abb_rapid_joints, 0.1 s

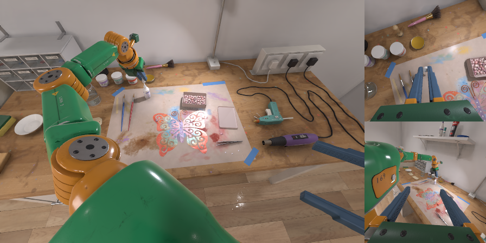R joints 30 43 7 118 -53 89 -39, 285 -77 323, -6 97 -23, 99 8 7, 80. L joints 58 80 -55 69 -105 66 20, 404 515 123, 38 24 -90, 52 -86 -1, 11. Torso joints 739. Camera 108 46 546, 44 35 -83, 63 -78 0
T_ROB_R: MoveAbsJ [30.0,42.8,7.2,117.5,-53.1,89.3,-38.8], vmax, fine, tool0;
T_ROB_R: g_MoveTo 80.0;
T_ROB_L: MoveAbsJ [58.0,79.9,-55.1,68.8,-105.4,66.2,20.0], vmax, fine, tool0;
T_ROB_L: g_MoveTo 11.2;
Set_torso [738.8];

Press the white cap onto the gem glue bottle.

T_ROB_R: MoveAbsJ [30.1,42.7,7.2,117.5,-53.1,89.3,-38.8], vmax, fine, tool0;
T_ROB_L: MoveAbsJ [58.0,79.8,-55.1,68.8,-105.6,66.2,20.1], vmax, fine, tool0;
T_ROB_L: g_MoveTo 0.4;
